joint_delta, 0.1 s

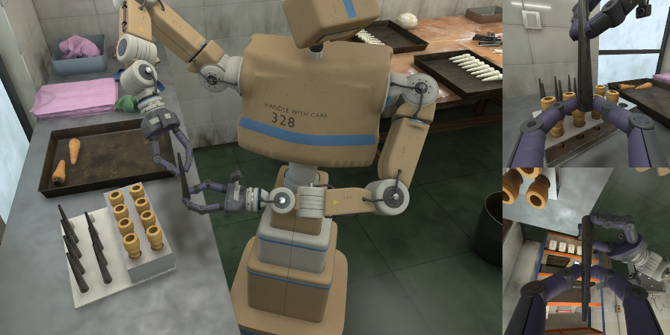R joints 1 134 1 130 -10 24 24, 381 -266 283, 42 53 -73, -77 64 2, 8, tips 0 -12 146, 0 12 146. L joints 51 -4 -72 80 -12 -1 138, 381 -253 193, 17 -99 -1, -99 -17 3, 15, tips 0 15 146, 0 -16 146. Torso joints 494. Base. Camera 1025 70 863, -75 -19 -63, -24 97 0

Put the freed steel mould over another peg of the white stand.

R500500500500500500500492t500506498i500492497 L500500500500500500500501t500502500i500498500 B500500500
